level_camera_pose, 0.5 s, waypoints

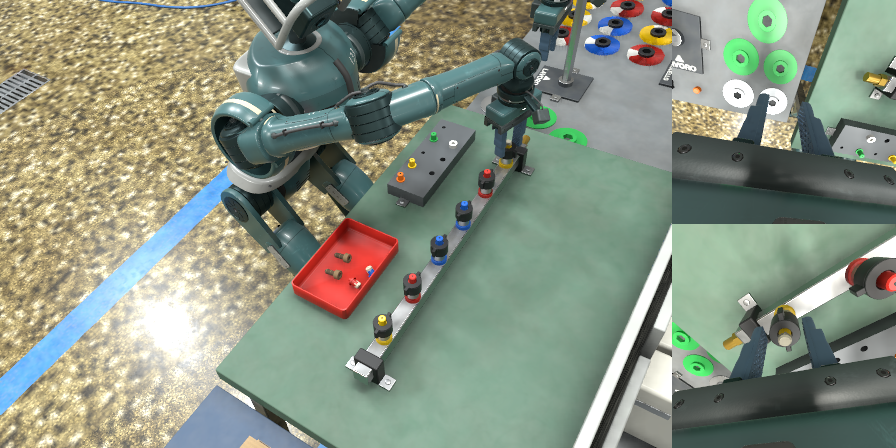R 265 883 978, 0 100 0, -80 0 -59, 41. L 387 819 1214, 0 100 0, -55 0 -83, 34. Base. Camera 986, -8 74 67, 99 11 0
R566721495500600500420500441041 L597705553500600500445500417034 B500500500

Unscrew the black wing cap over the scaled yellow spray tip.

R564721497501600500415500447050
